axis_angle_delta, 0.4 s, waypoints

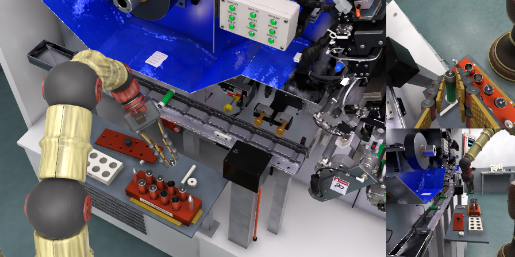R 507 260 205, 6 -64 -77, -91 28 -31, 19. Base. Camera -29 -457 1428, 42 47 -78, 73 -68 -2

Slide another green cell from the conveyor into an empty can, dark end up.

position: -3.5 -3.5 -1.1; rotation: -0.72 0.38 0.58 26.9; gripper: 0.0
base: 0.0 0.0 0.0
